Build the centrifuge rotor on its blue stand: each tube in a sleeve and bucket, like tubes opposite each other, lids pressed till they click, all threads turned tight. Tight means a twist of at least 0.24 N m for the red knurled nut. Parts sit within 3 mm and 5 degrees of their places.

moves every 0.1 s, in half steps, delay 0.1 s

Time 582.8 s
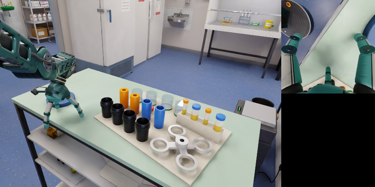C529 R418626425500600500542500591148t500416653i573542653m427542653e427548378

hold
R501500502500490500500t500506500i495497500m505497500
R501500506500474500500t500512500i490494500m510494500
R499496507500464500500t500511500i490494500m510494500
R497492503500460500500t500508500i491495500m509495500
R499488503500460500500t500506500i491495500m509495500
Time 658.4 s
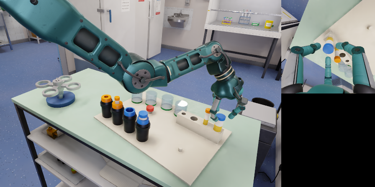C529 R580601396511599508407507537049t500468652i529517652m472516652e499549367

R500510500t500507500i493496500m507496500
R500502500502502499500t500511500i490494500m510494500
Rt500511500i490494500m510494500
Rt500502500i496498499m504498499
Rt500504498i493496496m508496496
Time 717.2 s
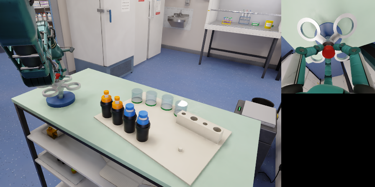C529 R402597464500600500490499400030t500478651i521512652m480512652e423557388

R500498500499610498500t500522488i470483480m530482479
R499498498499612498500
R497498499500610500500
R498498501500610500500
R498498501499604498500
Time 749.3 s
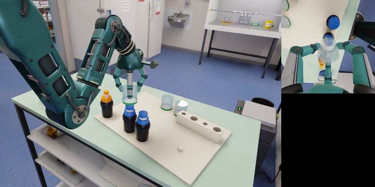C529 R495584407501600500415501447050t500468651i529517652m470517652e455573358

hold
hold
hold
R500516500499500503500
R501532502
R500538500
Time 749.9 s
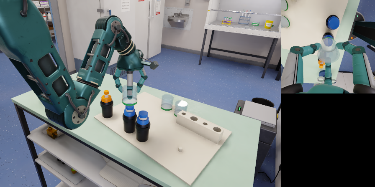C529 R495586407499600499415499447050t500468651i529517652m470517652e455574357

R499536498502500499500
R496530495508500494500
R494524492514500489500
R492520488516500488500
R492516488514500491500
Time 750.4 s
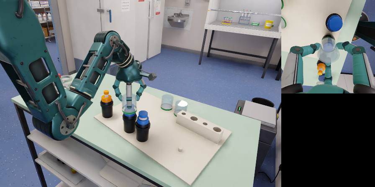C529 R494595406505600506416507447050t500468651i529517652m470517652e447576345

R495512494i464481479m536480478
R499510498502500499500i464481479
R503506505i464481479
R507502510i464481480m536480479
R507500510496500502500i464481480m536480479
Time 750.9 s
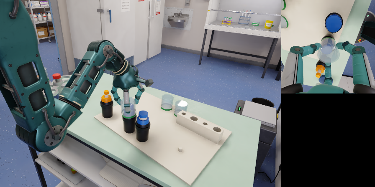C529 R494597406507599511416512447050t500468651i529517652m470517652e446577342

R505502506492500506500i464481480m536480479
R505504506487500511500i464481480m536480479
R505506506487500511500i464481480m536480479
R503506505490500507500i464481480m536480479
R501506502493500503500i464481479
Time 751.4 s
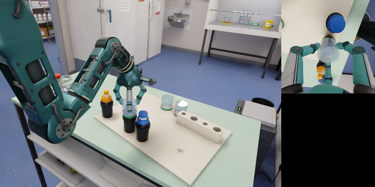C529 R495599407500600502415501447050t500468651i529517652m470517652e450576349

R500504500i464481480m536480479
Ri464481480m536480479
Ri464481480m536480479
Ri464481479m536480479
R500502500i464481479m536480479
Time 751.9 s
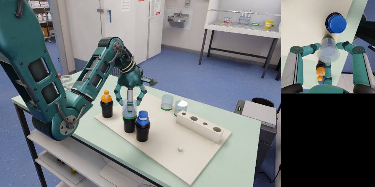C529 R495599407500600499415499447050t500468651i529517652m470517652e450576350

R500506500i464481480m536480479
R500512500i464481480m536480479
R499518498i464481479m536480479
R499524498i464481479m536480479
R500530500i464481480m536481479
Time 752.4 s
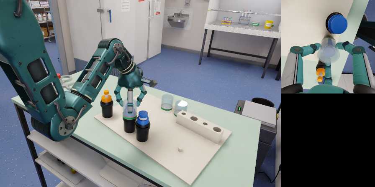C529 R495600407500600500415501447050t500468651i529517651m470517651e450576349

R500534500
R500534500
R500530500
R500520500m535480481
R500508500
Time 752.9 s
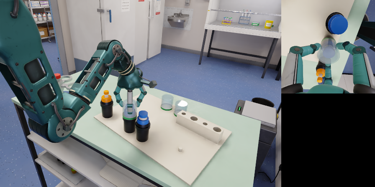C529 R495601407501600501415501447050t500468651i529517650m470517650e450576349

R500486500
R500464500
R500456500
R499464498
R498478496
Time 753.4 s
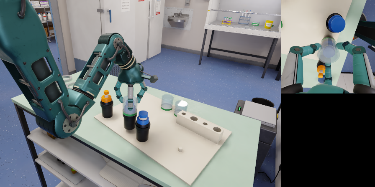C529 R495595407500600500415499447050t500468651i529517651m470517651e452575353

hold
hold
hold
hold
hold
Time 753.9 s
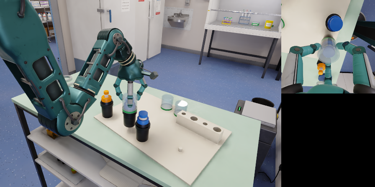C529 R495593407500600499415499447050t500468651i529517651m470517651e452575353

R498480501
R497460504
R494438516
R486424531500498500500
R473430555500494500500
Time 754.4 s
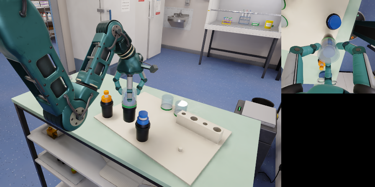C529 R494583409500600500415500447050t500468651i529517651m470517651e457572363

R464446577500492500500
R457464590500492500500
R449478593501492502500
R447488592501492502500
R444492591500492500500
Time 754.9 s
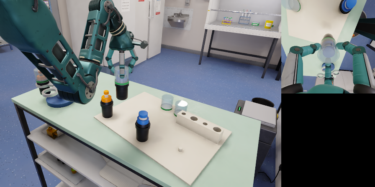C529 R483572432499600499419499441050t500468651i529517651m470517651e455564382

R441494589500492500500
R435496587503490501500
R428496581503490501500
R424496577502492499500
R420494569502492499500
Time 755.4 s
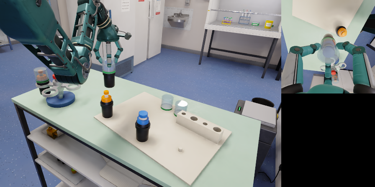C529 R465571455500600499425499434050t500468651i529517651m470517651e446555395

R415494563503490501500
R410494557503490501500
R405496552502490499500
R403496547502492499500
R403494542501492502500
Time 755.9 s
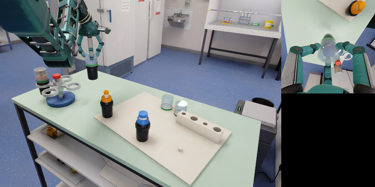C529 R440571472501600499431500428050t500468651i529517651m470517651e433545403

R398494538501492502500
R398498533503492501500
R399502531502492499500
R405506528500492500500
R429512519501494502500
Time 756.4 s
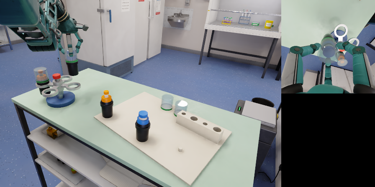C529 R413571482501600499437500423050t500468651i529517651m470517651e419532409

R460516510503496501500
R484510503
hold
R504498498
hold
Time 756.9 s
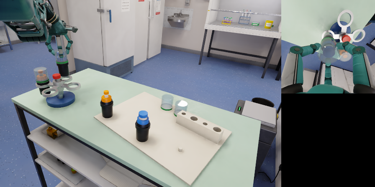C529 R404574484500600500439500421050t500468651i529517651m470517651e416530409

hold
hold
R502508499
R502518499
R502520499
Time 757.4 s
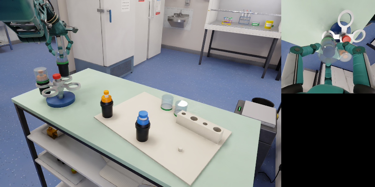C529 R405576484500600500439500421050t500468651i529517651m470517651e416531409

R502520499
R500526500
R499536498
R500548500
R500556500
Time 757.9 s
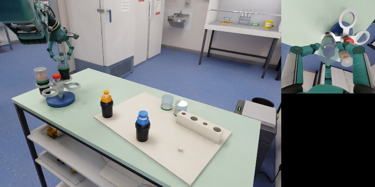C529 R405585484500600500439500421050t500468651i529517651m470517651e417532408

R502544499
R501526497t500521492i472484487m528484487
R500510500500498500500t500507498i490494497m510494497
Rt500499500i500500501m500500501
Rt500499500i501500500m499500500
